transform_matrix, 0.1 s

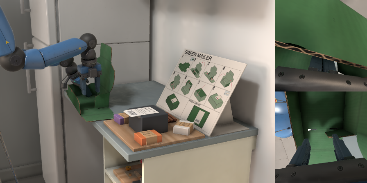R 518 -115 935, 6 12 -99, 100 6 7, 54. L 569 93 861, 51 13 -85, -22 98 2, 6. Base. Camera 59 -1571 1350, 41 87 -27, 90 -43 0
right matrix: -0.069 0.996 0.060 0.518 0.991 0.062 0.121 -0.115 0.117 0.068 -0.991 0.935; gripper: 0.054
left matrix: -0.834 -0.217 0.507 0.569 -0.176 0.976 0.129 0.093 -0.522 0.018 -0.852 0.861; gripper: 0.006
base: 0.000 0.000 0.000

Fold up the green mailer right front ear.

right matrix: -0.345 0.933 0.107 0.496 0.938 0.336 0.088 -0.125 0.047 0.130 -0.990 0.941
left matrix: -0.817 -0.224 0.532 0.573 -0.190 0.975 0.119 0.095 -0.545 -0.003 -0.838 0.849; gripper: 0.000
